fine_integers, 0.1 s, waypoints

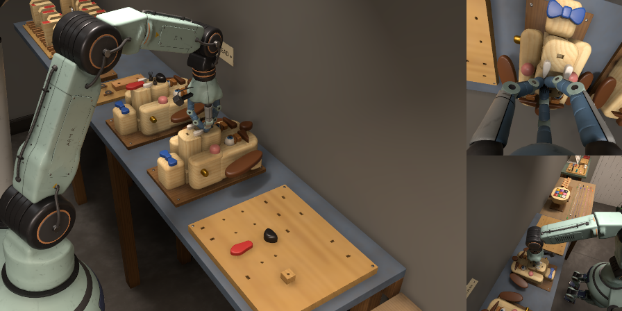R 442 203 155, 1 0 -100, 17 99 0, 3, tips 0 -9 146, 8 4 146, -9 5 146. Base. Camera -16 -933 957, 35 73 -59, 91 -42 2
44151,20331,15537,2689,31170,-23,256,0,-881,14600,774,437,14621,-884,498,14606,0,0,0

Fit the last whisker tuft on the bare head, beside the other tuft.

44147,20332,14302,2789,31257,-13,0,0,32,14075,-514,-343,13833,409,-214,13879,20,4,0
